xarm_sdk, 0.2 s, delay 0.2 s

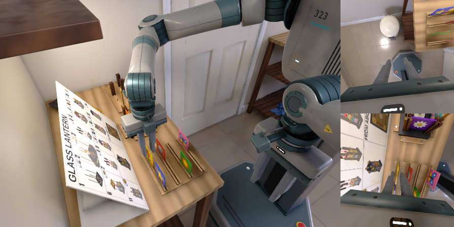R 592 -166 76, 0 0 -100, -100 -5 0, 21. L 407 141 178, 0 0 -100, 6 -100 0, 46. Base. Camera 719 265 630, -33 -67 -66, -90 45 -1
right.set_servo_cartesian([592.4, -165.7, 76.3, 180.0, 0.1, -87.3])
right.set_gripper_position(137)
left.set_servo_cartesian([406.5, 141.2, 178.1, -179.8, 0.1, 3.7])
left.set_gripper_position(302)
base.move(0.0, 0.0, 0.0)

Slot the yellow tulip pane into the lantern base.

right.set_servo_cartesian([592.4, -166.0, 82.8, 180.0, 0.1, -87.3])
right.set_gripper_position(0)
left.set_servo_cartesian([406.7, 141.2, 178.0, -179.7, 0.1, 3.7])
